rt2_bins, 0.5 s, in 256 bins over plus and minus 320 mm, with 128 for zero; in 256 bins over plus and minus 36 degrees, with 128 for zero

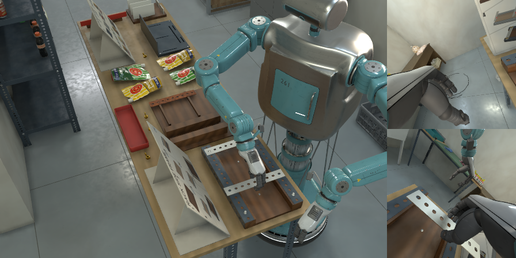R 493 95 967, 1 2 -100, 43 90 2, 32, tips 15 24 124, 21 71 125, 4 71 125. L 563 336 962, -1 -10 -100, -100 -6 1, 49, tips 16 3 124, 21 -61 125, 4 -61 125. Base. Camera 1319 607 2178, -51 -50 -70, -68 73 -3

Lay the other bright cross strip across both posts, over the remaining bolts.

0 130 145 120 128 128 128 209 128 128 128 128 128 128 128 128 128 128 128 128 128 128 128 126 128 128 128 128 128 128 128 128 128 128 128 128
